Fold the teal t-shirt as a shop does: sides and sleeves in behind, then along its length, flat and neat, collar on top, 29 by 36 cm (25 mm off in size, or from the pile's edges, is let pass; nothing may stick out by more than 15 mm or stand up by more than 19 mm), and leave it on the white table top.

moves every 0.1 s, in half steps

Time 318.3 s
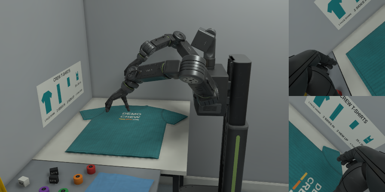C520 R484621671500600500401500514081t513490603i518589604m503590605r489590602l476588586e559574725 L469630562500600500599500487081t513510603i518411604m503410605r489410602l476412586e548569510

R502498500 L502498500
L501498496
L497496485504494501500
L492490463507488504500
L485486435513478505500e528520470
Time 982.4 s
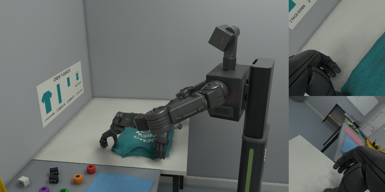C520 R522687547494597477476476406040t513513605i517565605m504565605r490566603l477568592e563648646 L453688577500600500589500454040t513487605i518434605m503434605r490434602l477433592e515621507

R505480495 L485482503
R505474497 L487472503
R507468498 L489466502
R507464498 L492462500
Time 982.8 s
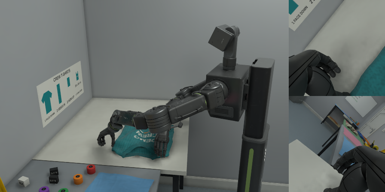C520 R523683547494597476476475406040t513513605i517565605m504565605r490566603l477568592e562647646 L450685577500600500589500454040t513487605i518434605m503434605r490434602l477433592e514620508

R506464499 L496464501
R504470501 L500468502
R502474500 L500474500
L502482500
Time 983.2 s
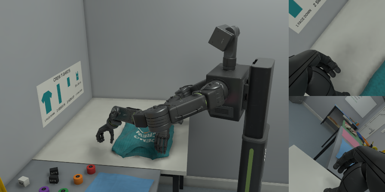C520 R523678546494597476476475406040t513513605i517565605m504565605r490566603l477568592e561645646 L449680577500600500589500454040t513487605i518434605m503434605r490434602l477433592e514618508

L502490500
hold
hold
R505496512 L502496499500504500500
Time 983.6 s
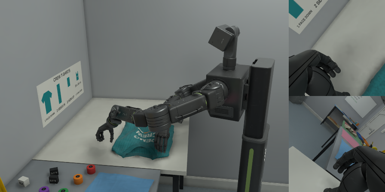C520 R523677546494597476476475406040t513513605i517565605m504565605r490566603l477568592e561645646 L449679577500600500589500454040t513487605i518434605m503434605r490434602l477433592e514618508

R507496522 L503494497500508500500
R507492539502502499500 L501490494500514500500
R510490554504502499500 L502488492500518500500
R510488570507502498500 L501484488500524500500
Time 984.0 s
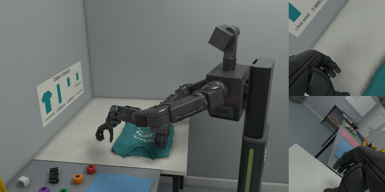C520 R524676553494597477475477406040t513513605i517565605m504565605r490566603l477568592e562645651 L449678576500600500585500447040t513487605i518434605m503434605r490434602l477433592e515618507

R513488581 L499482485502528500500e507486487
R513486590507502498500 L500480484502532500500
R515486592507502498500 L500480484500534500500
R514486594507502498500 L500480484500534500500
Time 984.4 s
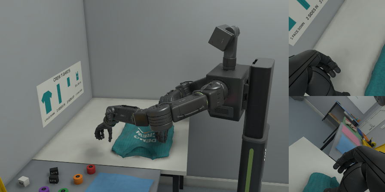C520 R525674567494598481474480406040t513513605i517565605m504565605r490566603l477568592e564644663 L449675573500600500574500433040t513487605i518434605m503434605r490434602l477433592e516616505

R515486592507502498500e523480575 L500480484500534500500
R514486594507502498500 L500480484500532500500
R514486594507502498500 L500480484500532500500
R514484594507502498500 L502480484500534500500
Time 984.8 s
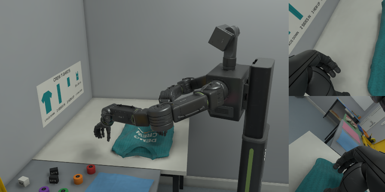C520 R527672582495599484473483405040t513513605i517565605m504565605r490566603l477568592e568641675 L449672571500600500561500421040t513487605i518434605m503434605r490434602l477433592e517615504

R516486594507502498500 L500480484501534502500
R515484592507502498500 L500480484500534502500
R515486592507502498500 L500480484500532500500
R515486584507502498500 L502482484500530500500
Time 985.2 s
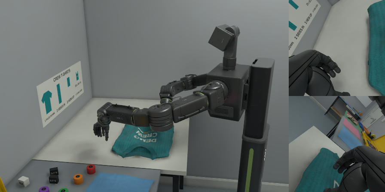C520 R528670597496599488471487405040t513513605i517565605m504565605r490566603l477568592e574638686 L448669568500600500546500411040t513487605i518434605m503434605r490434602l477433592e517616504

R513488575 L501484486500526500500
R510490560504500499500 L502488490500522500500
R508494545504500499500 L502490492500516500500
R506496528 L501492496500510500500
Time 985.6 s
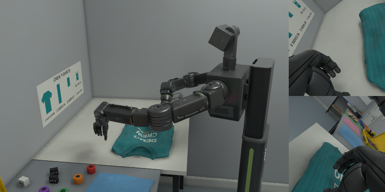C520 R529669606496599490471489405040t513513605i517565605m504565605r490566603l477568592e579636693 L448668566500600500535500406040t513487605i518434605m503434605r490434602l477433592e517616504

hold
hold
hold
hold
R497496530502502499500 L507496489500508500500
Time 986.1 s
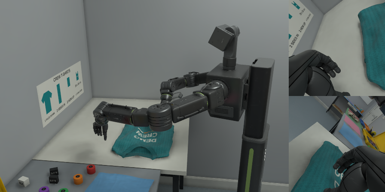C520 R529669607497599490471490405040t513513605i517565605m504565605r490566603l477568592e579636693 L448668566500600500533500406040t513487605i518434605m503434605r490434602l477433592e516616505

R490494557504504499500 L511496480500514500500
R485492581505506497500 L513494470500518500500
R485492589507508498500 L516494469500520500500
R484494593507508498500 L516494467500522500500
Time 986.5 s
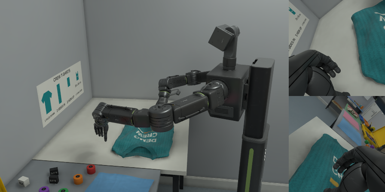C520 R527668620498600494468493406040t513513605i517565605m504565605r490566603l477568592e583634698 L450667562500600500524500403040t513487605i518434605m503434605r490434602l477433592e517616503

R484492593507508498500e530478530 L514496466500522500500
R484492593507508498500 L514496466500522500500
R484492593507508498500 L514494466500522500500
R484492593507506498500 L514494466500522500500
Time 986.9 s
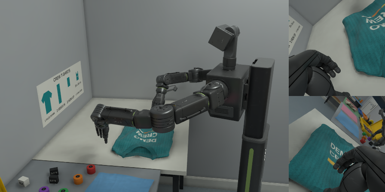C520 R524667632499600497464496407040t513513605i517565605m504565605r490566603l477568592e588631702 L452667557500600500513500401040t513487605i518434605m503434605r490434602l477433592e519616502

R485494589507506498500 L514494468500520500500
R488494565 L512496476500514500500
hold
R499498514
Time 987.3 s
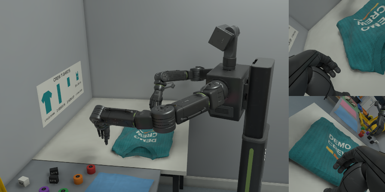C520 R521666644500600499461499408040t513513605i517565605m504565605r490566603l477568592e591630705 L453666553500600501504500400040t513487605i518434605m503434605r490434602l477433592e519616500

L502498499
hold
hold
R500498510500502500500 L507498498
R493496519500504500500 L510496492500502500500
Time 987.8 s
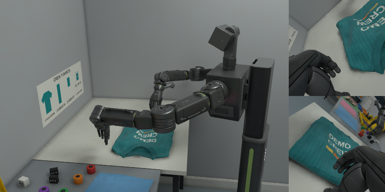C520 R521666645500600500461500408040t513513605i517565605m504565605r490566603l477568592e591629705 L453666552500600500504500400040t513487605i518434605m503434605r490434602l477433592e519616500

R488496534500506500500 L516494485500504500500
R481494545500508500500 L521494480500506500500
R474494557500510500500 L525492473500506500500
R470492567502512500500 L530492468500508500500
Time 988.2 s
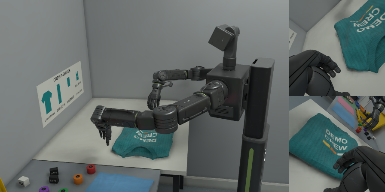C520 R518666651500600499457500410040t513513605i517565605m504565605r490566603l477568592e592629705 L456666549500600500502500400040t513487605i518434605m503434605r490434602l477433592e522615498

R466492574502512500500 L533490465500508500500
R465490576502512500500 L534490463500508500500
R469492571500512502500e494486501 L531492466500508500500
R472492563500510502500e492490498 L528492470500508500500
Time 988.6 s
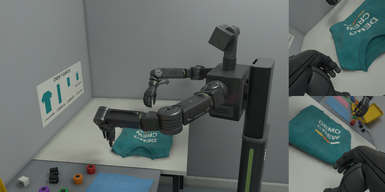C520 R511664662500600500452500412040t513513605i517565605m504565605r490566603l477568592e591628705 L461664544500600501497501400040t513487605i518434605m503434605r490434602l477433592e526614493

R480494551500508500500e492488498 L522494477
R485494537502506500500e493494496 L516494483498504500500
R492496525502504500500e495498497 L511496488
Re496496499
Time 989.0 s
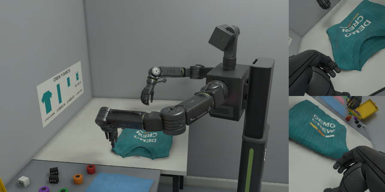C520 R508664669500600500449500414040t513513605i517565605m504565605r490566603l477568592e590626705 L463664541500600500495500400040t513487605i518434605m503434605r490434602l477433592e528614491

hold
L504498501
hold
hold
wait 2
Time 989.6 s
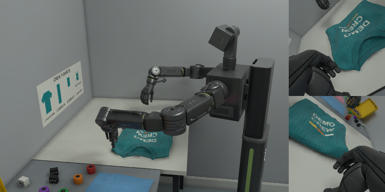C520 R508664670500600500448500415040t513513605i517565605m504565605r490566603l477568592e590626705 L464664540500600500494500400040t513487605i518434605m503434605r490434602l477433592e528614491

Lt513495500i500491500m500496501r500499500
Lt535476494i502473496m500486502r499490501l499497500
Lt544457481i503460487m500458496r498477499l496487497
Lt532444467i504457478m501445483r497460491l493477491
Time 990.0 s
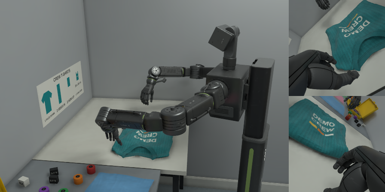C520 R508664670500600500448500415040t513513605i517565605m504565605r490566603l477568592e590626705 L464664540500600500494500400042t553460596i520403599m503407607r488418603l474425590e528614491

Lt505445462i503473483m501459484r497456481l492472485
Lt490463472m501476483r498473486l494478485
Lt488483488i501494494r499489492l497487488
Lt490494497m500494494r499493493
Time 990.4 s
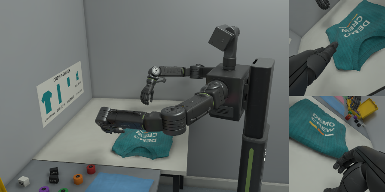C520 R508664670500600500448500415040t513513605i517565605m504565605r490566603l477568592e590626705 L464664540500600500494500400025t551415563i522382584m504373588r486384587l467399574e528614491

Lr499494494l499498497
L508500510502500500500l499498498
L514504520504502501500t499499500
L521510534508502500500
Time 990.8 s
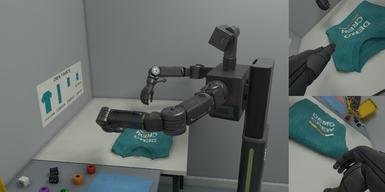C520 R508664670500600500448500415040t513513605i517565605m504565605r490566603l477568592e590626705 L465664542500600501494501400025t547413562i522380582m504371586r485378582l466396571e528614491

L528516548511502498500
L535522562513502499500
L538526573515502499500
L540528580517502498500
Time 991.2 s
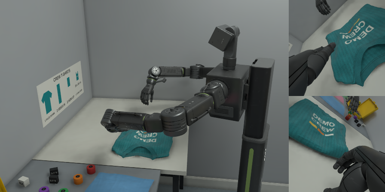C520 R508664670500600500448500415040t513513605i517565605m504565605r490566603l477568592e590626705 L469668552501600508493508401025t547413562i522380582m504371586r485378582l466396571e529615491

L541528584517502498500t501500500
L541528586517504498500e487510513
L541528586517504498500e484510517
L539528586519504498500e481510520
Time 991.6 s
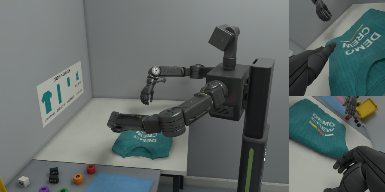C520 R508664670500600500448500415040t513513605i517565605m504565605r490566603l477568592e590626705 L475673566502599517491517402025t548413562i522380582m504371586r485378582l466396571e527616492

L537530587519502498500t499500500
L535530587519502498500
L532530588517502498500
L530528588515502499500
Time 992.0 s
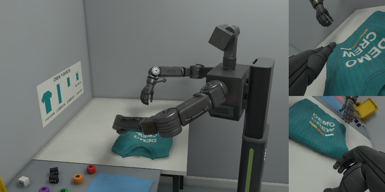C520 R508664670500600500448500415040t513513605i517565605m504565605r490566603l477568592e590626705 L480678581503596526490526404025t548413562i522380582m504371586r485378582l466396571e524619496

L530528589515502499500t498499500
L527526591513502499500
L528526589511500498500t501500500
L523524584508500500500t501500500
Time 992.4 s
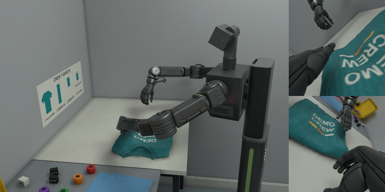C520 R508664670500600500448500415040t513513605i517565605m504565605r490566603l477568592e590626705 L483682595504595532490533406025t547413562i522380582m504371586r485378582l466396571e519624503

L522522573508500500500e475522543
L517516560
L512512544
L508506527504500501500t501500500
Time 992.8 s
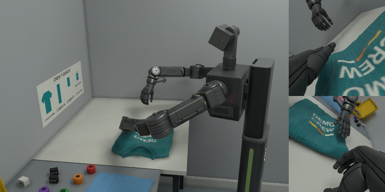C520 R508664670500600500448500415040t513513605i517565605m504565605r490566603l477568592e590626705 L485685604504594535490535407025t547413562i522380582m504371586r485378582l466396571e515627508

hold
L503500505
Lt498499500
Lt497499500
hold
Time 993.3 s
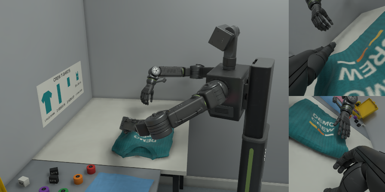C520 R508664670500600500448500415040t513513605i517565605m504565605r490566603l477568592e590626705 L485686606504593536489536407024t547412562i522380582m504371586r485378582l466396571e515628509

hold
L502502499t501501500
L502506499
L502510500
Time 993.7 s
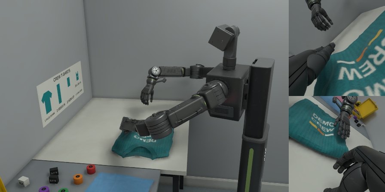C520 R508664670500600500448500415040t513513605i517565605m504565605r490566603l477568592e590626705 L486686606504593536489536407024t546412562i522380582m504371586r485378582l466396571e515628509

L502514500
L502520500
L502524500
L502526500
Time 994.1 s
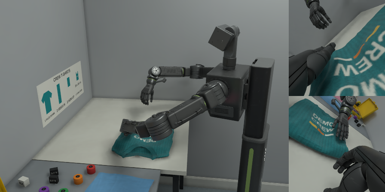C520 R508664670500600500448500415040t513513605i517565605m504565605r490566603l477568592e590626705 L485689606504593536490536407025t547413562i522380582m504371586r485378582l466396571e515630510

L502526500
L502528500
L502528499
L502526499t499499500
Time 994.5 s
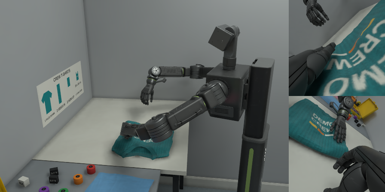C520 R508664670500600500448500415040t513513605i517565605m504565605r490566603l477568592e590626705 L485694606504593536489536407025t547413562i522380582m504371586r485378582l466396571e515632511

L502522499
L502516500t500500501
L502512500
hold
